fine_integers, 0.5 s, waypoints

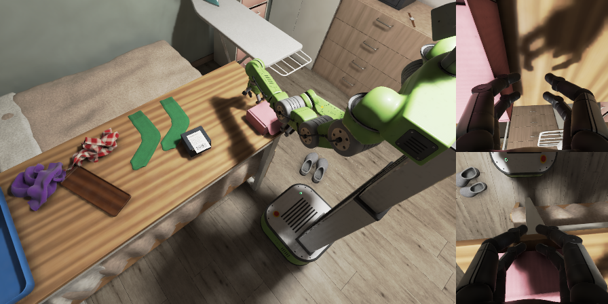R 388 -14 31, 10 9 -99, 1 100 9, 12, tips 18 -14 147, 18 14 147, -18 14 146, -18 -19 149. L 655 -19 69, 5 -28 -96, 100 -2 6, 39, tips 18 28 147, 18 -27 146, -18 -28 147, -18 28 147. Base. Camera 9 772 1057, 39 -36 -85, -62 -78 5
38841,-1402,3141,281,30357,1326,1212,1842,-1412,14708,1842,1399,14657,-1842,1386,14608,-1842,-1864,14931,65547,-1911,6886,20794,20158,-2351,3907,1827,2828,14684,1842,-2678,14646,-1842,-2811,14673,-1842,2807,14682,0,0,0

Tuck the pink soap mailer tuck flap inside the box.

40520,-1460,5123,260,30341,1346,1244,1842,-1423,14710,1842,1433,14668,-1842,1426,14660,-1842,-1720,14784,65507,-1936,6857,20782,20163,-2349,4264,1827,2807,14679,1842,-3099,14716,-1842,-2831,14625,-1842,2828,14676,4,-23,-1
